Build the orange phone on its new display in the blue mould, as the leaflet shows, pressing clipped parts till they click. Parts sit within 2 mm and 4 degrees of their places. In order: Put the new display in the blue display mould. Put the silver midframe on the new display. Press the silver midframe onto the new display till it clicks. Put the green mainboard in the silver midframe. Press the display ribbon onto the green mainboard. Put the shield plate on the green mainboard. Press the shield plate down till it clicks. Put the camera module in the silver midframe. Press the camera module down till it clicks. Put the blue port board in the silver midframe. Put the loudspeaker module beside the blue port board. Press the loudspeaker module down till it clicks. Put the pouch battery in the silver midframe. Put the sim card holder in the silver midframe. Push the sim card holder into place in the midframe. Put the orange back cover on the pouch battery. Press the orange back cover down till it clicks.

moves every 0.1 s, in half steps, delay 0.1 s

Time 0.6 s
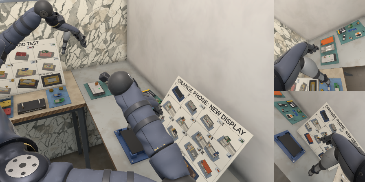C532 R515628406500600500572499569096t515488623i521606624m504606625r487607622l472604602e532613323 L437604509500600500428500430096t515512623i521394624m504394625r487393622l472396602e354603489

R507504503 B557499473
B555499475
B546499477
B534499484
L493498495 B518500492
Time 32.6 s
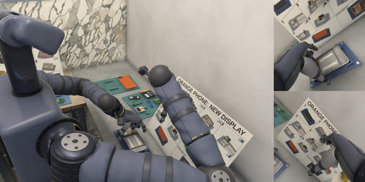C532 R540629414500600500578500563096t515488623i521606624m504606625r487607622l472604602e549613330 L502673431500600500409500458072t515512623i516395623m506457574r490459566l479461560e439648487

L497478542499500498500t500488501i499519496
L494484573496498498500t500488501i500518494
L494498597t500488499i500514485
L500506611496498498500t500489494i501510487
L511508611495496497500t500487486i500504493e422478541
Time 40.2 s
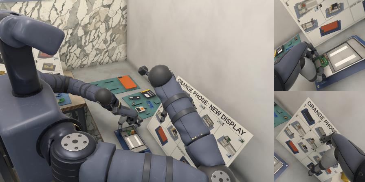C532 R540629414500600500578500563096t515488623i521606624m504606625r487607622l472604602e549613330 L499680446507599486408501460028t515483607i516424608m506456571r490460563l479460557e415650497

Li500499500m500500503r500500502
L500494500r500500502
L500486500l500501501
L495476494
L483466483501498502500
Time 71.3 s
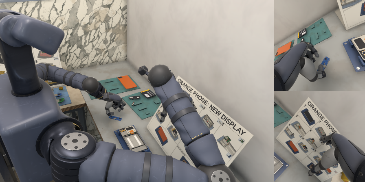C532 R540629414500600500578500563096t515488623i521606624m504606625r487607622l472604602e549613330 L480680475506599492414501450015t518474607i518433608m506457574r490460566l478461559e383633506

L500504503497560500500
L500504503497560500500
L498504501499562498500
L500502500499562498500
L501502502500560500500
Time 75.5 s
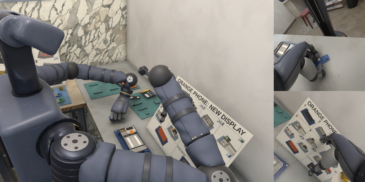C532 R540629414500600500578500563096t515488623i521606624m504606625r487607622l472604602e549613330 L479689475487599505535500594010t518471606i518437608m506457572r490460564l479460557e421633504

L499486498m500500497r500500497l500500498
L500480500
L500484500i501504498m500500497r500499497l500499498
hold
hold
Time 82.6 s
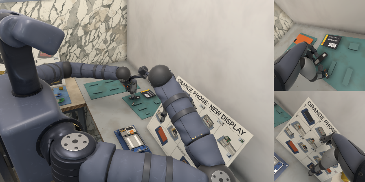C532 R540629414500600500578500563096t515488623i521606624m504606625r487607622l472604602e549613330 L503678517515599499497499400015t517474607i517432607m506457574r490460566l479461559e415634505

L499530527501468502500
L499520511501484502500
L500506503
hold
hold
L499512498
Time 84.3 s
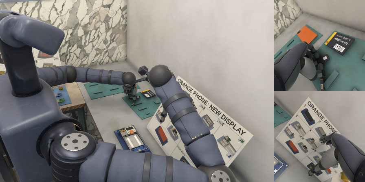C532 R540629414500600500578500563096t515488623i521606624m504606625r487607622l472604602e549613330 L503687520514599502511500401010t518471606i518436608m506457574r490460566l479461559e419638503

Lt500502500i500501500
Lt500501499i500502499m500500498r500500498l500500499
L500498500t500499499i501503499m500500497r500500497l500500498
L500494500m500500497
L499486498m500500497r500499498l500499498e500486506
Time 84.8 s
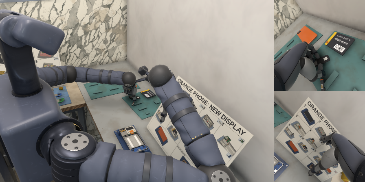C532 R540629414500600500578500563096t515488623i521606624m504606625r487607622l472604602e549613330 L503686521514599502511500401010t518471606i518437608m506457572r490460563l479461558e419638503

L499480498500502500500r500499498l500499498e498484507
L501470489500514500500
L502462472500534500500m500500499
L502464451500548500500
L502474432500558500500
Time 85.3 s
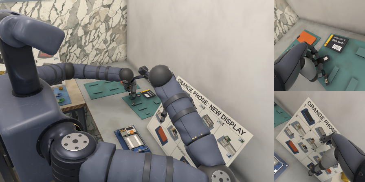C532 R540629414500600500578500563096t515488623i521606624m504606625r487607622l472604602e549613330 L503678515514599499490500401009t518471606i518437608m506457570r490459562l479460556e414634505

L504484422500562500500
L505494420500562500500e472492508
L505500417497562500500e477492507
L506500418497564500500e480494504
L506500418500564500500e489496502
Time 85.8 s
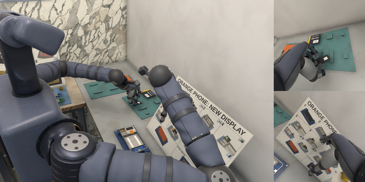C532 R540628414500600500578500563096t515488623i521606624m504606625r487607622l472604602e549613330 L505676493510599491437500423009t518471606i518437608m506457569r490459562l479460556e408632507

L503500418500562500500e491496502
L503500418499562498500e494496502
L506498418499562498500
L506498418500564500500
L506500418498564501500
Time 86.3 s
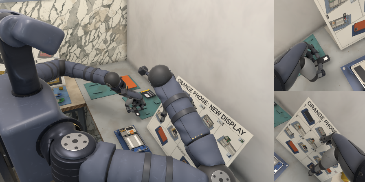C532 R540629414500600500578500563096t515488623i521606624m504606625r487607622l472604602e549613330 L506676470504599487404500470009t518471606i518437608m506457569r490459562l479460556e408631507

L506500418498562501500
L508500417499562498500
L506500418499562498500
L506500418500562500500
L505498417500564500500
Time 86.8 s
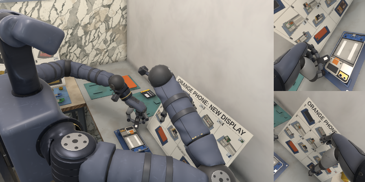C532 R540628414500600500578500563096t515488623i521606624m504606625r487607622l472604602e549613330 L507676448496599487404500528009t518471606i518437608m506457569r490459562l479460556e418631505

L505500417500564500500e561494482
L506500418500562500500
L505500417500562500500
L505504417498562501500
L505506420500560500500
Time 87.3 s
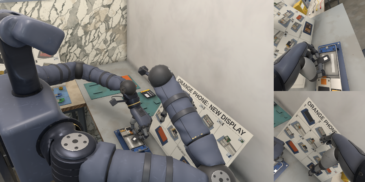C532 R540628414500600500578500563096t515488623i521606624m504606625r487607622l472604602e549613330 L508677426489599491435499576009t518471606i518437608m506457569r490459562l479460556e436631498

L505512435499550498500
L503518458499534498500
L501516480500516500500
L498508494500506500500
hold
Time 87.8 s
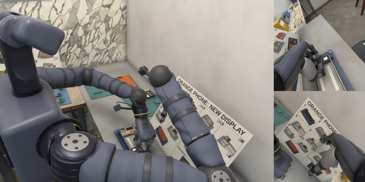C532 R540629414500600500578500563096t515488623i521606624m504606625r487607622l472604602e549613330 L509680416487599494458500591009t518471606i518437608m506457569r490459562l479460556e445634490

hold
hold
L500500500496500501500
L501500502491500505500
L500502503488500508500
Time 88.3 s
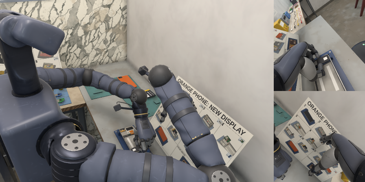C532 R540629414500600500578500563096t515488623i521606624m504606625r487607622l472604602e549613330 L509680416486599491459502591009t518471606i518437608m506457569r490459562l479460556e445635490

L501504502485500507500
L501504502488500508500
L501504502493500504500
hold
hold
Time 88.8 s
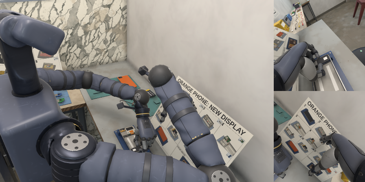C532 R540629414500600500578500563096t515488623i521606624m504606625r487607622l472604602e549613330 L509681416481597483458508591009t518471606i518437608m506457569r490459562l479460556e444638489

hold
L500502500498504501500
L498502501497506500500
hold
L500502500499500498500
hold
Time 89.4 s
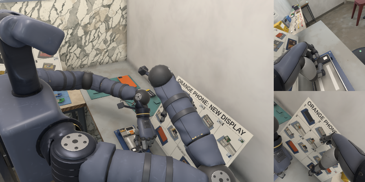C532 R540628414500600500578500563096t515488623i521606624m504606625r487607622l472604602e549613330 L509681416481597482461510591009t518470606i518436608m506457569r490459562l479460556e444639489

hold
Lt500500501i500502499
Lt500500501i500501500
Lt500502500i500498500
Lt500503500i500497500
Lt500504500i500496500
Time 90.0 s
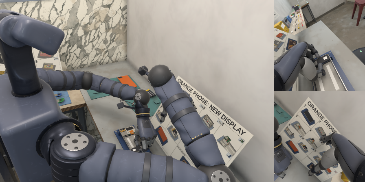C532 R540629414500600500578500563096t515488623i521606624m504606625r487607622l472604602e549613330 L509681416481597482461510591010t518471605i518436608m506457569r490459562l479460556e444639489

hold
hold
Lm500500501r500500501l500500501
L500496500t499500500i499500499m500500503r500500502l500500502
L500490497504500499500m500500504
L501488492509498495500r500500502l500500502
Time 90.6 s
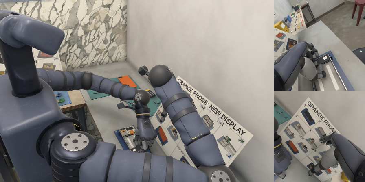C532 R540629414500600500578500563096t515488623i521606624m504606625r487607622l472604602e549613330 L509680416482597483460509591015t518474606i517432608m506457572r491459563l478460557e444639489

L503492482515496493500r500500502
L503498479516496494500m500500501e519474497
L506500482513498494500r500500502l500501501
L502500487509498495500
hold
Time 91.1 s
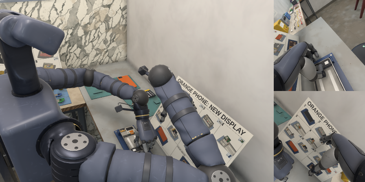C532 R540628414500600500578500563096t515488623i521606624m504606625r487607622l472604602e549613330 L510680412487599493459501591014t518474606i517432608m506457574r491459566l478460559e448634489

hold
Ll501500500
L500500500
L500502500
L500504500
L500508500
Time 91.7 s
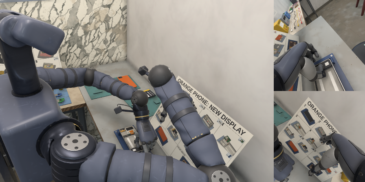C532 R540629414500600500578500563096t515488623i521606624m504606625r487607622l472604602e549613330 L510680412488599494458500591014t518474606i517432608m506457574r491459566l479461559e448634489

L500510500
L500514500
L500518500t500500501
L499518498t499500502
L500516497
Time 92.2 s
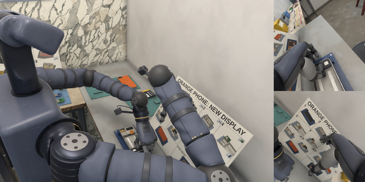C532 R539628414500600500578500563096t515488623i521606624m504606625r487607622l472604602e549613330 L510681412488599494458500591014t518473604i517432608m506457574r491459566l479461559e447634488

Lt499501503
hold
Lt499501503
L500518497t499501504
L500522497t498501504
L500524497
Lt498502504
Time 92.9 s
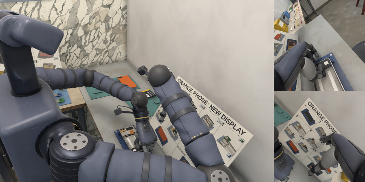C532 R539628414500600500578500563096t515488623i521606624m504606625r487607622l472604602e549613330 L510681412488599495458500591014t518473605i517432608m506457574r491459566l479461559e448634488

Lt498502505
hold
hold
L500500503t497511505i499491500
L498478513t496521511i498483510
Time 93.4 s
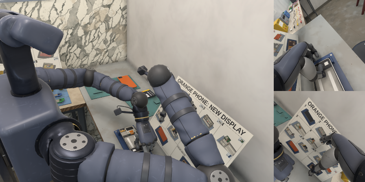C532 R539628414500600500578500563096t515488623i521606624m504606625r487607622l472604602e549613330 L510681412488599495458499591016t516474607i517431608m506457574r491459566l479461559e448634488

L491462548499500496500t495529515i498476518
L478456579502498490500t498526513i499479516
L473468600505498488500t504513508i500488507e429476556
L474486604506498489500t503502503e427480550
L476498607505498490500e423488542
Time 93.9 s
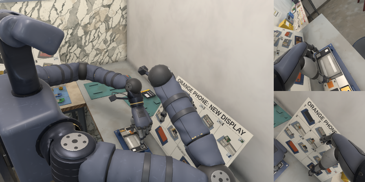C532 R539628414500600500578500563096t515488623i521606624m504606625r487607622l472604602e549613330 L505673433496600498457500590060t516505624i515404626m506457574r491459566l479461559e434629500

L479500608505498490500t499498500
L482500608505498490500
L488502608506498489500
L499502609506498489500
L512500609506496489500
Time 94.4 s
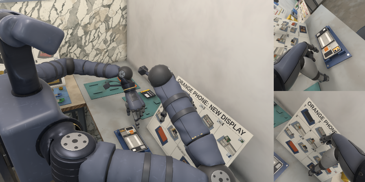C532 R539628414500600500578500563096t515488623i521606624m504606625r487607622l472604602e549613330 L502673462506600503455500589058t515503624i515403625m506457574r491459566l479461559e416628507

L523500607506496489500
L529500604506498489500e497492503
L532500605506498489500e508492501
L533500603506498489500e514494498
L533500603506498489500
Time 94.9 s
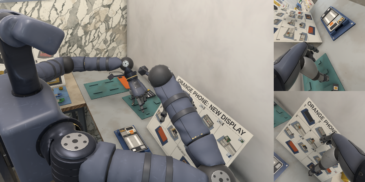C532 R540629414500600500578500563096t515488623i521606624m504606625r487607622l472604602e549613330 L510673491516598508453501588058t515503624i515403625m506457574r491459566l479461559e416627507

L533500603508496488500
L535500602508496488500
L535500602508498491500
L536506603508498491500
L534514598506496489500
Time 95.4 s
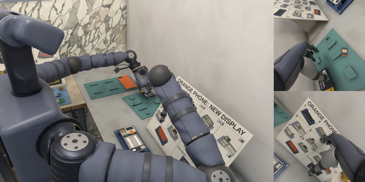C532 R540628414500600500578500563096t515488623i521606624m504606625r487607622l472604602e549613330 L520673519525596514451501587058t515503624i515403625m506457574r491459566l479461559e427626503

L524524571506498492500
L515532542506498495500
L507522518
L502508506
L501500502502500499500
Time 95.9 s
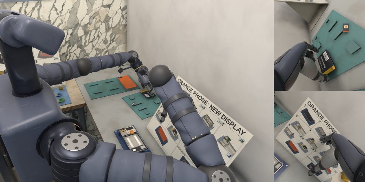C532 R540628414500600500578500563096t515488623i521606624m504606625r487607622l472604602e549613330 L523679530529594517449500586059t515503624i515403625m506457574r491459566l479461559e438625498

L500500500
hold
hold
L499512498
L499522498
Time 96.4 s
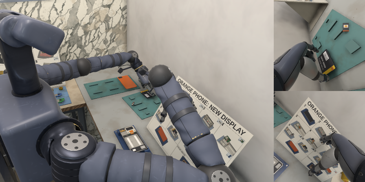C532 R540628414500600500578500563096t515488623i521606624m504606625r487607622l472604602e549613330 L523680530530594517449500586059t515503624i515403625m506457574r491459566l479461559e437626499

L499522498
L500514500
hold
hold
L499500498
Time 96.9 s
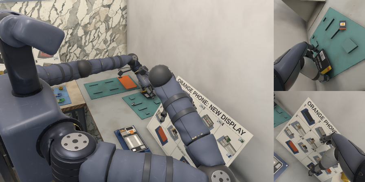C532 R540629414500600500578500563096t515488623i521606624m504606625r487607622l472604602e549613330 L523683529530594517449500586059t515503624i515403625m506457574r491459566l479461559e438627498

hold
hold
Lt500495500i500504500
Li500505500
Lt500495500
Lt500497500
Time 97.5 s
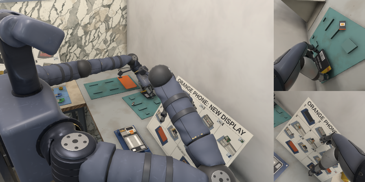C532 R540629414500600500578500563096t515488623i521606624m504606625r487607622l472604602e549613330 L523683529530594517449500586051t515498624i515408625m506457574r491459566l479461559e438628498

Lt500494500i500505500m500500499r499500499l500500499
Lt500494501i500506501m500500497r499500497l500500497
Lt500493500i500506500
L500496500i500507500m500500497r500500497
L500492500t500493500m500500497r500500497l500500498
L499482498m500500497l501499498
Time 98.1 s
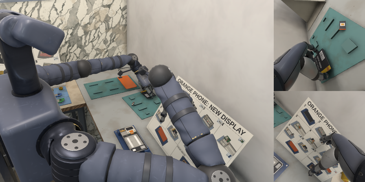C532 R540629414500600500578500563096t515488623i521606624m504606625r487607622l472604602e549613330 L523682529530594517450500586049t515497624i515410625m506457570r490459562l479461556e437627498

L498476491i501506501m500500497r500500497
L490470469e450494527
L480468443500502500500m500499498r500499498l500499499
L469476418
L465486401500504500500
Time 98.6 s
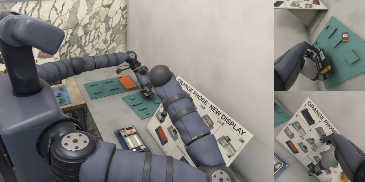C532 R540629414500600500578500563096t515488623i521606624m504606625r487607622l472604602e549613330 L520675518530594518450500587049t515497624i515410626m506456566r490459559l479459554e423627505

L463494395
L464496394497504500500
L464498394497504500500e453502509
L464498394e460496508
L464498397500504500500e468496506
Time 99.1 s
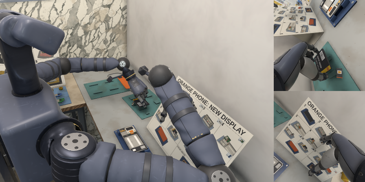C532 R540629414500600500578500563096t515488623i521606624m504606625r487607622l472604602e549613330 L510674490530594517452500588049t515497624i515410626m506456566r490459559l479459554e408628508

L465498395e479500503
L467498394497504500500e487502500
L470498394
L477498393500504500500
L486498391500504500500
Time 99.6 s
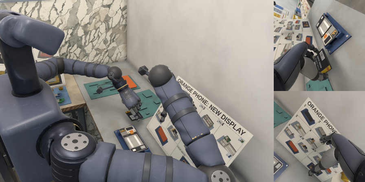C532 R540628414500600500578500563096t515488623i521606624m504606625r487607622l472604602e549613330 L501674462531594516455500589049t515497624i515410626m506456566r490459559l479459554e406629508

L496496390498504501500
L503498390
L508498393500504500500
L509502403
L507506428
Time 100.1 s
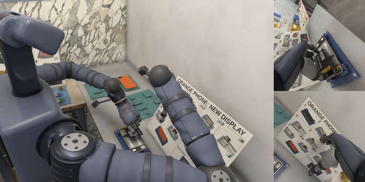C532 R540629414500600500578500563096t515488623i521606624m504606625r487607622l472604602e549613330 L502674434531594515458500591049t515497624i515410626m506456566r490459559l479459554e422634503

L505510456
L501508480
Lt501493500i499506500
L500498500499502498500
L500498500
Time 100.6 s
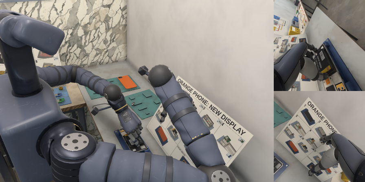C532 R540628414500600500578500563096t515488623i521606624m504606625r487607622l472604602e549613330 L503675428531594514458500591049t515496624i515409625m506456566r490459559l479459554e426636501

L500500500500500500500
hold
hold
L498502501500502497500
L497506503502504496500
hold
